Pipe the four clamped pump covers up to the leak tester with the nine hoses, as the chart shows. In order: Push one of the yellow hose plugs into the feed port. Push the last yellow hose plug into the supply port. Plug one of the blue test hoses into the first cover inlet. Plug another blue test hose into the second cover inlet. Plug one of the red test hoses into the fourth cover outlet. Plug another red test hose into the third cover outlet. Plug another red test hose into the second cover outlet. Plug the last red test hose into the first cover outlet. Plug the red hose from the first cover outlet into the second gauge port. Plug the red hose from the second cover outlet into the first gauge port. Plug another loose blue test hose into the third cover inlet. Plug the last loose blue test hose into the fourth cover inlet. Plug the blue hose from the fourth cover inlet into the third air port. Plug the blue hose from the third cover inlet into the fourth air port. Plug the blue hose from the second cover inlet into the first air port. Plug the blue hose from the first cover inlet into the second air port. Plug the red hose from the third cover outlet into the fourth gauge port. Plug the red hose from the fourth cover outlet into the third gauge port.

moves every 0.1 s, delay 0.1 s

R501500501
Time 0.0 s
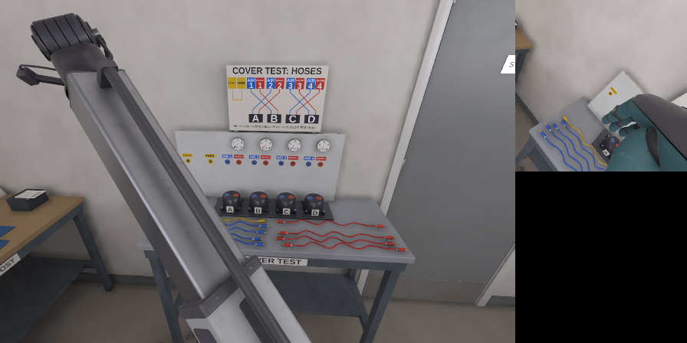C527 R412545384500600500481500598093t515490622i521603619m504605623r487605619l472601598e436511346 E489527

R501498501
R501493502e499493500
R501486502e499486500
R502480501e500480500
R502476501e500476500
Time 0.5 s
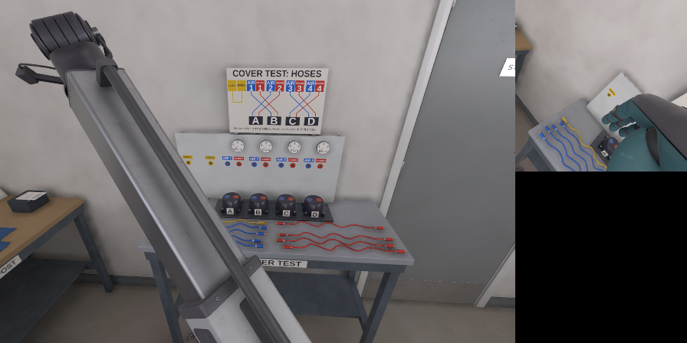C526 R411541385500600500482500598093t515490622i521603619m504605623r487605619l472601598e435508347 E489527

R501471501e499472500
R501472502e499472500
R501475501e499476500
R501480501e500480500
R501481501e500481500
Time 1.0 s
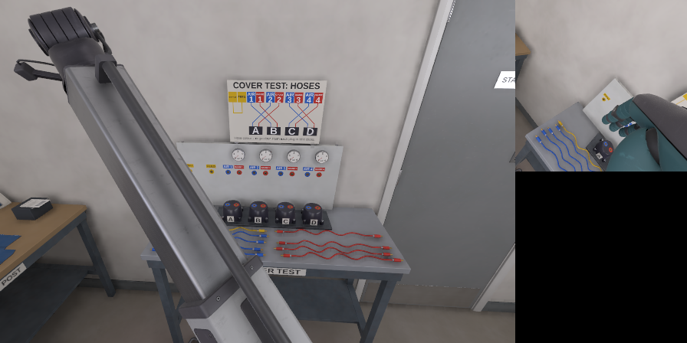C526 R413540382500600500480500598093t515490622i521603619m504605623r487605619l472601598e438508345 E489527

R501480502e500480500
R502481502e500481500
R502481502e500481500
R501479501e500479500
R501478501e499478500
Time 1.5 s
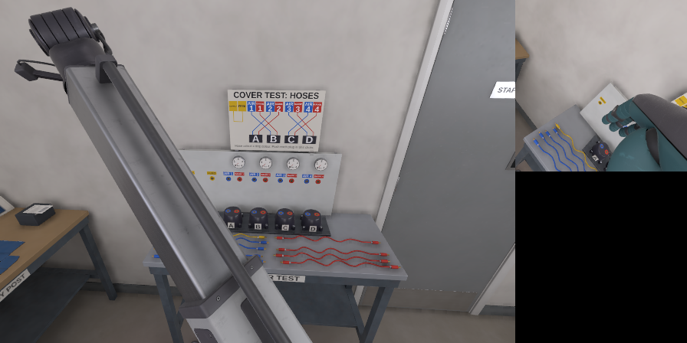C527 R414543383500600500481500598093t515490622i521603619m504605623r487605619l472601598e438510345 E489527

R501479501e499479500
R501482502e499482500
R501488502e499488500
hold
hold
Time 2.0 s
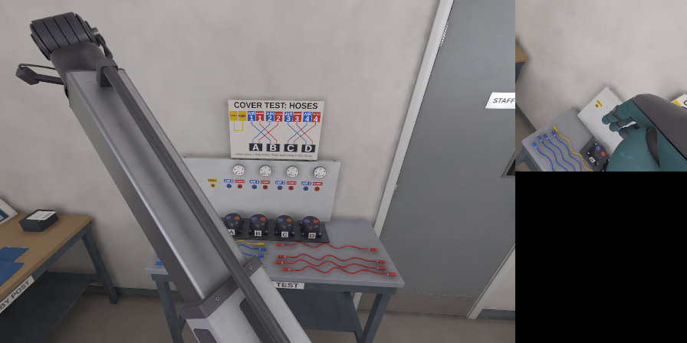C526 R414544382500600500480500598093t515490622i521603619m504605623r487605619l472601598e438510344 E489527

hold
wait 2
E503503
E519521
E547551
E578585
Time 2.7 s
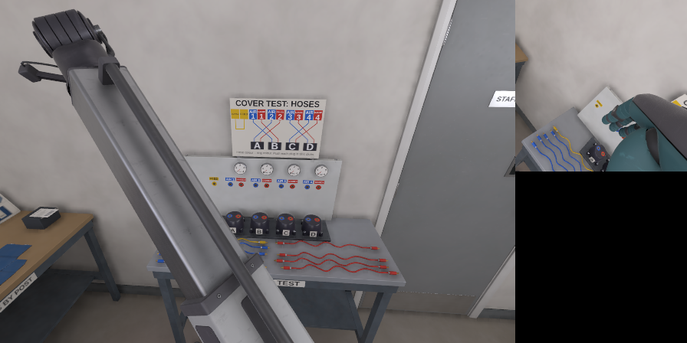C527 R415545385500600500482500598093t515490622i521603619m504605623r487605619l472601598e439511347 E489527

E602611
E610621
E602612
E577586
hold
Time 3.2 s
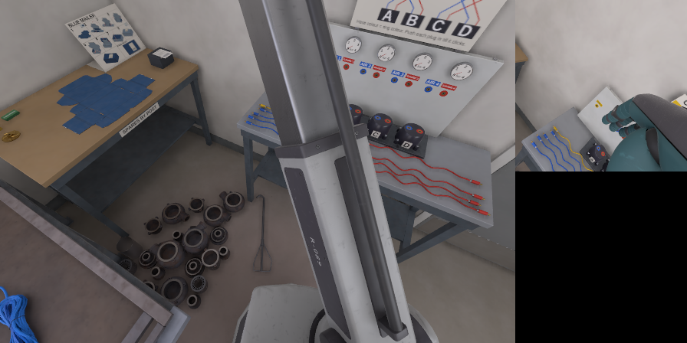C555 R490533411500600500525500597093t515490622i521603619m504605623r487605619l472601598e495499367 E517558

hold
hold
R502500500
hold
hold
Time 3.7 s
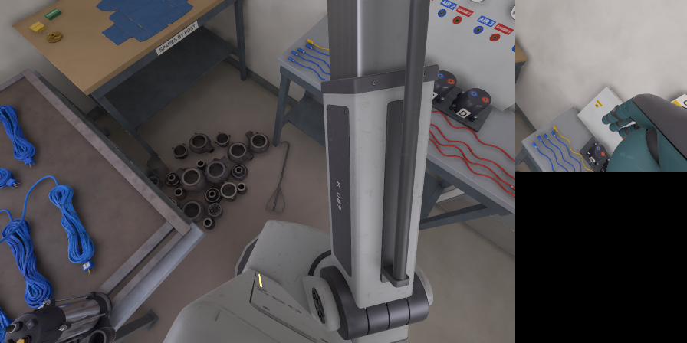C568 R526533407500600500544500590093t515490622i521603619m504605623r487605619l472601598e522500362 E526568

hold
R503508505
R504518510
R505529515
R506536519
R507542522
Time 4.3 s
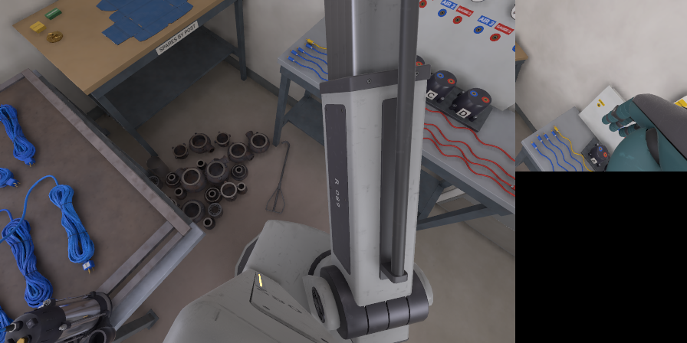C568 R527542412500600500544500590093t515490622i521603619m504605623r487605619l472601598e523506365 E526568

R508546523
R508548524
R508547524
R508547524
R508546523
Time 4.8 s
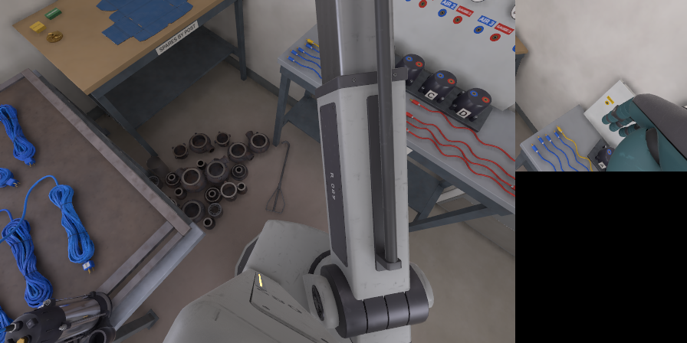C568 R530567424500600499544501590093t515490622i521603619m504605623r487605619l472601598e526527375 E526568

R507543521
R506537519
R505528514
R504519510
R503510505
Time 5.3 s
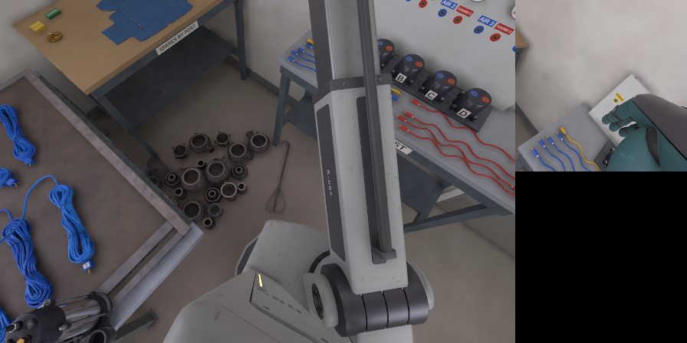C568 R532585433500600500544501590093t515490622i521603619m504605623r487605619l472601598e528545384 E526568

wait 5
R502499500
hold
R502499500
R502499500
hold
hold
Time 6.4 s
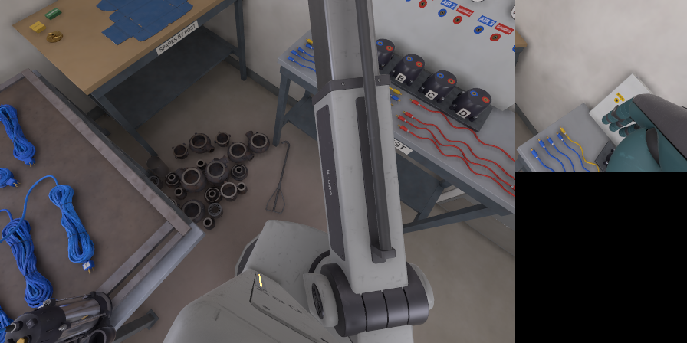C568 R533588434500600500544500590093t515490622i521603619m504605623r487605619l472601598e528548385 E526568

R503500500
R504500499 B501500502
R506500499500501500500 B501500503
R508500499 B502500505
R509499499500501500500 B502500506
R511499498500501500500 B503500507
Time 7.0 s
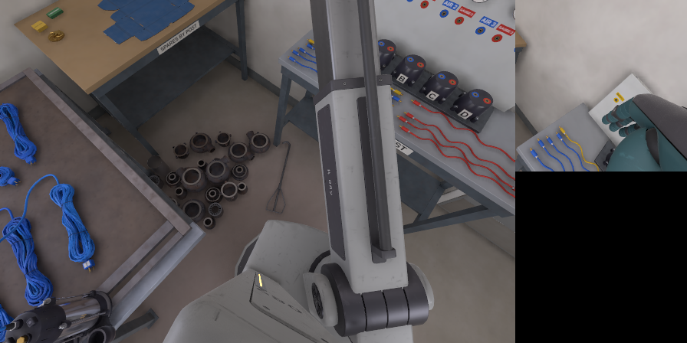C568 R534588434500600500545500589093t515490622i521603619m504605623r487605619l472601598e529548385 E526568

R513500498500502500500 B503500508
R514500497500502500500 B503500509
R515500497500502500500 B504500510
R517499496500503500500 B505500512
R519500496500503500500 B505499513
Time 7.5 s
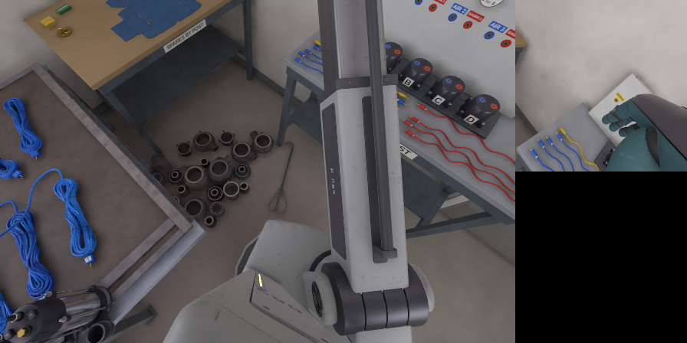C568 R540588433500600500547500588093t515490622i521603619m504605623r487605619l472601598e534548384 E526568

R520500496500503500500 B505499514
R521500494500503500500 B505500515
R522500494500503500500 B506500516
R523500494500503500500 B507500517
R526500493500504500500 B507500518
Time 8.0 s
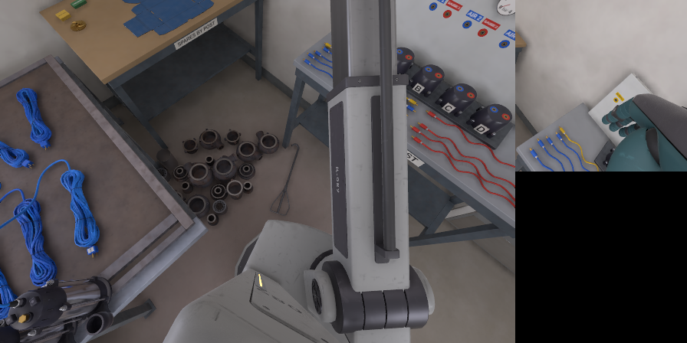C568 R549588430500600500552500585093t515490622i521603619m504605623r487605619l472601598e541548382 E526568

R526500492500504500500 B507500519
R526500491500504500500 B507499520
R527500490499504500500 B508499521
R529500490499505500500 B508500522
R529500489500505500500 B508500522
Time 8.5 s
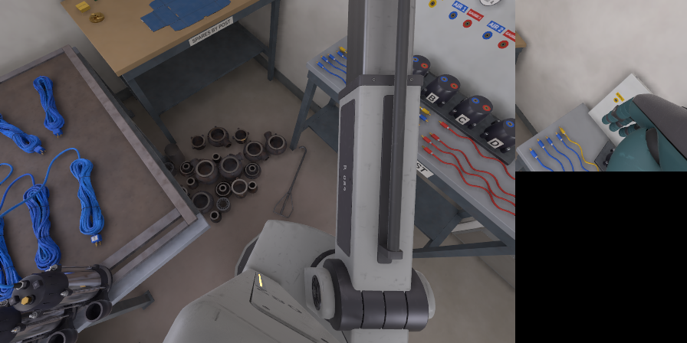C568 R562588426499600500558500582093t515490622i521603619m504605623r487605619l472601598e550548379 E526568

R529500488500505500500 B508500523
R531499487500505500500 B509500523
R531499487500505500500 B509500524
R531500486500505500500 B509499524
R530500485500505500500 B509499525
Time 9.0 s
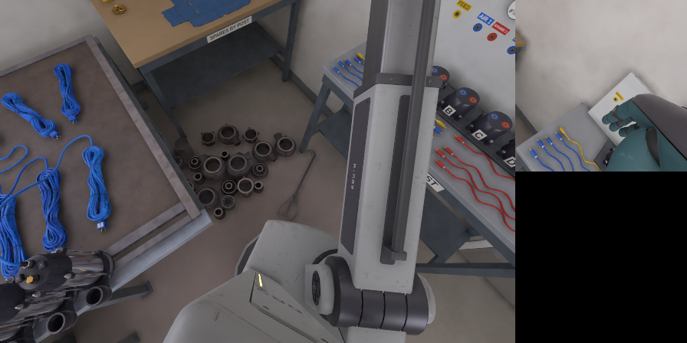C568 R577588420499600500565500576093t515490622i521603619m504605623r487605619l472601598e561548374 E526568

R531500484500505500500 B510500525
R531500484500505499500 B510500525
R531500483500505499500 B510500526
R531500482499505500500 B510500526
R530500481499505500500 B510500526
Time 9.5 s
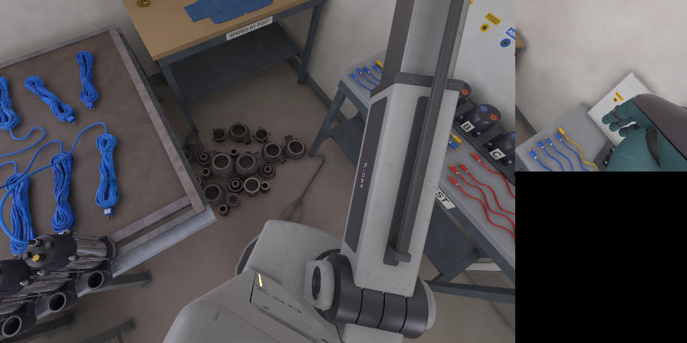C568 R593588412500600501571500570093t515490622i521603619m504605623r487605619l472601598e573549367 E526568

R530500481500505500500 B509499525
R529500480500506500500 B509499525
R529500479500506500500 B510500526
R529500480500505500500 B510500526
R528500481499505500500 B509500525
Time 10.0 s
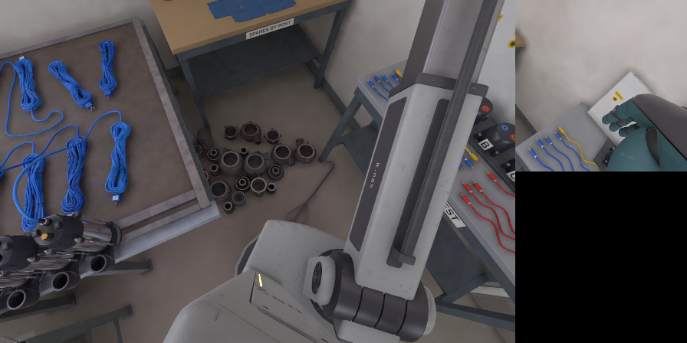C568 R607589402499600501579500562093t515490622i521603619m504605623r487605619l472601598e583550360 E526568

R527500479499505500500 B509500524
R526499478500505499500 B509500524
R525500479500505499500 B509499524
R524500480500505500500 B509499524
R523500480500504500500 B509500523
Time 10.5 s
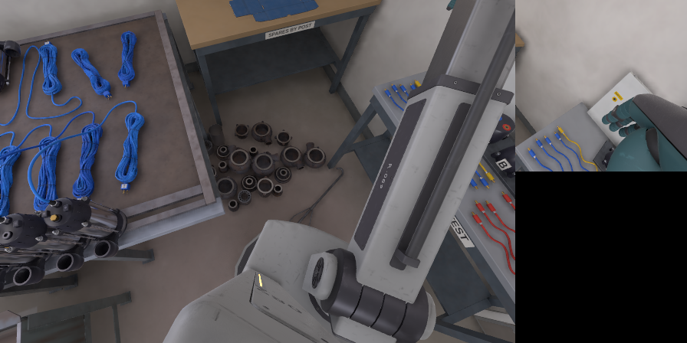C568 R621589390500600500584500554093t515490622i521603619m504605623r487605619l472601598e593551351 E526568

R523500480500504500500 B508500522
R521500480499505500500 B508500522
R520500480499505500500 B508500521
R519501481500504500500 B508500520
R518501482500504500500 B507499519
